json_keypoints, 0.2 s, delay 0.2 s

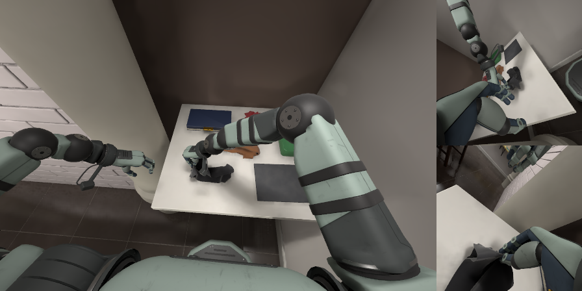R 460 142 59, -1 1 -100, 33 94 1, 0, tips 10 33 105, 20 41 105, 5 45 106, -9 36 47. L 362 288 153, 1 -1 -100, -41 91 -1, 40, tips 13 -13 105, 20 -65 106, 5 -65 105, -8 -34 56. Base. Head 5 54. Camera 126 9 671, 58 4 -81, 8 -100 0
{"right": {"points": [460.8, 141.2, 178.9, 456.5, 132.8, 58.8, 463.1, 151.6, 58.9], "thumb": [9.8, 33.4, 104.8], "index": [19.5, 40.6, 104.9], "middle": [4.8, 44.7, 106.3], "ring": [-8.5, 36.0, 46.7]}, "left": {"points": [360.9, 289.1, 273.5, 349.6, 315.6, 153.3, 373.8, 261.2, 153.7], "thumb": [12.8, -13.1, 104.8], "index": [19.9, -65.4, 105.7], "middle": [4.9, -65.3, 105.3], "ring": [-8.2, -33.6, 55.6]}, "base": [0.0, 0.0, 0.000], "head": [0.080, 0.949]}

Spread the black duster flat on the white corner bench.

{"right": {"points": [462.5, 169.2, 165.6, 459.7, 161.0, 45.5, 463.9, 180.5, 45.8], "thumb": [17.0, 67.0, 85.6], "index": [15.4, 26.5, 97.4], "middle": [3.1, 26.6, 95.0], "ring": [-8.5, 35.6, 47.3]}, "left": {"points": [361.1, 288.8, 273.5, 349.7, 315.4, 153.2, 373.8, 261.0, 153.7], "thumb": [12.9, -12.9, 104.8], "index": [19.9, -65.6, 105.7], "ring": [-8.2, -33.6, 55.0]}, "base": [0.0, 0.2, 0.000]}
